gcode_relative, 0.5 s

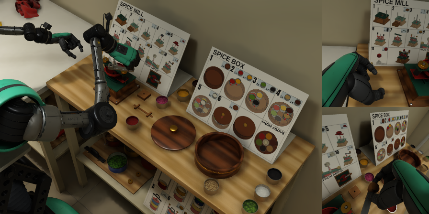R 576 -95 225, 28 16 -95, 46 -89 -2, 11, tips 15 29 124, 16 64 125, 6 46 62, -10 44 55, -22 42 50. L 553 224 127, 16 -65 -74, -98 -22 -2, 21, tips 15 -22 124, 15 -72 125, 6 -43 74, -10 -40 66, -22 -39 60. Base. Camera -247 -970 1231, 52 45 -72, 66 -75 0

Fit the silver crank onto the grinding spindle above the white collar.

T1 G91 G1 X11.5 Y28.8 Z1.8 A-0.1 B-0.3 C-19.2 S0.0
T1 M100 (thumb) -1.0 0.4 -0.3
T1 M100 (index) 0.2 1.0 0.0
T2 G91 G1 X0.0 Y0.0 Z0.0 A0.0 B0.0 C0.0 S21.6
